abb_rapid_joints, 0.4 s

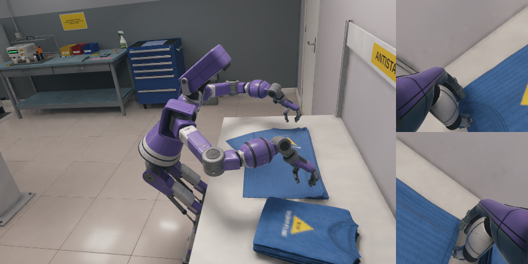R joints 100 55 -68 86 -121 62 -148, 640 -310 87, 0 0 -100, 100 0 0, 34, tips 15 22 124, 21 71 126, 4 71 125, -12 72 122. L joints 101 55 -69 88 58 -62 35, 640 299 88, 1 1 -100, -100 0 -1, 35, tips 15 -22 124, 21 -71 125, 4 -72 125, -13 -72 121. Torso joints 366. Base. Camera 466 -1424 939, -22 86 -46, 98 18 -11
T_ROB_R: MoveAbsJ [100.4,55.4,-68.0,86.1,-121.0,61.7,-147.6], vmax, fine, tool0;
T_ROB_R: g_MoveTo 34.4;
T_ROB_R: Set_thumb [15.1,21.9,124.2];
T_ROB_R: Set_index [20.7,71.2,125.8];
T_ROB_R: Set_middle [4.0,71.5,124.8];
T_ROB_R: Set_ring [-12.5,72.0,121.6];
T_ROB_L: MoveAbsJ [101.1,55.0,-69.4,87.6,57.8,-61.9,34.6], vmax, fine, tool0;
T_ROB_L: g_MoveTo 34.8;
T_ROB_L: Set_thumb [15.4,-21.9,124.4];
T_ROB_L: Set_index [20.9,-71.4,125.2];
T_ROB_L: Set_middle [4.1,-71.9,125.2];
T_ROB_L: Set_ring [-12.6,-71.6,121.4];
Set_torso [366.2];
Set_base [0.0,0.0,0.0];

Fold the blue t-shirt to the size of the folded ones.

T_ROB_R: MoveAbsJ [95.7,69.0,-67.0,107.8,-122.4,63.3,-137.6], vmax, fine, tool0;
T_ROB_R: g_MoveTo 34.6;
T_ROB_R: Set_thumb [15.1,21.8,124.2];
T_ROB_R: Set_index [20.7,71.1,125.8];
T_ROB_R: Set_middle [4.0,71.4,124.8];
T_ROB_R: Set_ring [-12.4,72.0,122.0];
T_ROB_L: MoveAbsJ [97.6,68.9,-69.8,109.8,56.3,-63.4,44.9], vmax, fine, tool0;
T_ROB_L: g_MoveTo 34.5;
T_ROB_L: Set_thumb [15.2,-21.6,124.5];
T_ROB_L: Set_index [20.9,-72.1,125.1];
T_ROB_L: Set_middle [3.8,-72.2,125.1];
T_ROB_L: Set_ring [-12.5,-71.6,121.3];
Set_base [-0.1,0.2,0.0];
